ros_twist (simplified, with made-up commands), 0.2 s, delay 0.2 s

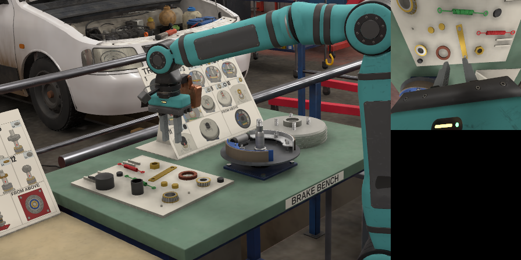R 646 49 916, -1 0 -100, 100 -3 -1, 31. Camera -313 1446 1466, 51 -81 -30, -85 -52 -5

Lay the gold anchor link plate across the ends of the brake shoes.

twist: {linear: {x: 0.007, y: 0.000, z: -0.079}, angular: {x: 0.00, y: 0.00, z: 0.00}}
gripper: {position: 0.031}
